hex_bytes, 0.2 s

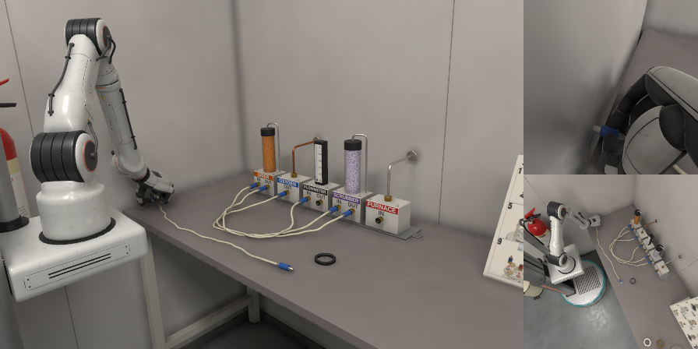R -455 551 1543, -33 88 34, 72 0 69, 0, tips 24 52 153, 26 81 155, 9 61 93, -14 58 83, -30 57 75. Base. Camera 549, -2 29 96, 100 5 0

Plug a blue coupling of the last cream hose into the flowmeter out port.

85E8366D87CC81C804FFF7FD7CE82380381C81E8008077EE8038057ED7F980E7E9800800800
